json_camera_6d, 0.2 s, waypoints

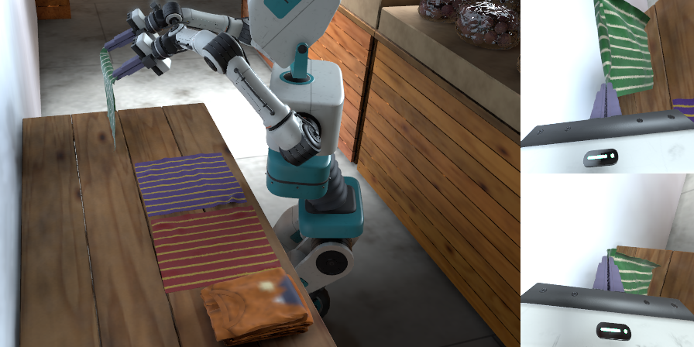R -527 -443 2099, -89 38 25, 44 60 67, 2. L -449 -313 1898, -83 36 42, 55 58 60, 2. Base. Camera 1864, 6 -84 -53
{"right": {"position": [-0.527, -0.443, 2.099], "rotation": [-0.104, -0.707, 0.699, 0.440, 0.598, 0.670], "gripper": 0.002}, "left": {"position": [-0.449, -0.313, 1.898], "rotation": [0.026, -0.732, 0.681, 0.555, 0.577, 0.599], "gripper": 0.002}, "base": [0.000, 0.000, 0.000]}

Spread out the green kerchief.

{"right": {"position": [-0.521, -0.421, 2.115], "rotation": [-0.119, -0.704, 0.701, 0.480, 0.577, 0.661], "gripper": 0.003}, "left": {"position": [-0.443, -0.291, 1.915], "rotation": [0.025, -0.745, 0.667, 0.577, 0.555, 0.599], "gripper": 0.002}, "base": [0.000, 0.000, 0.000]}
